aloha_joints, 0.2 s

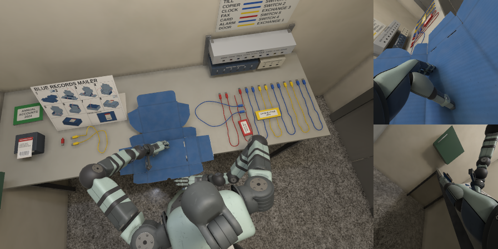R joints 54 33 35 115 -47 16 -142, 230 3 803, 16 41 -90, 32 84 44, 23, tips 46 87 62, 22 117 85, 4 129 86, -15 121 82. L joints 98 29 33 99 -2 -6 -98, 448 87 862, 2 -4 -100, -24 97 -4, 81, tips 12 11 103, 18 -88 105, 3 -90 105, -11 -90 102. Torso joints 822. Base. Camera 117 47 2084, 33 -12 -94, -34 -94 0
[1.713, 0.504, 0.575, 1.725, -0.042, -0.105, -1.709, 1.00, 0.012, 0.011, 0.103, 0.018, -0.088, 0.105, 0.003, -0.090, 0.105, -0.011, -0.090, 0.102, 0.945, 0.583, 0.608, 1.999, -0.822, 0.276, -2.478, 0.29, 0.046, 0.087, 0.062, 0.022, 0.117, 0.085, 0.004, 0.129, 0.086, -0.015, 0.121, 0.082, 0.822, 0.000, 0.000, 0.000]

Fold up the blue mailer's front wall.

[1.685, 0.492, 0.571, 1.700, -0.038, -0.108, -1.707, 0.90, 0.013, 0.007, 0.105, 0.018, -0.089, 0.105, 0.003, -0.091, 0.106, -0.011, -0.090, 0.102, 1.035, 0.612, 0.600, 2.100, -0.785, 0.320, -2.466, 0.29, 0.047, 0.087, 0.062, 0.022, 0.117, 0.084, 0.004, 0.128, 0.086, -0.015, 0.121, 0.082, 0.822, 0.000, 0.000, 0.000]
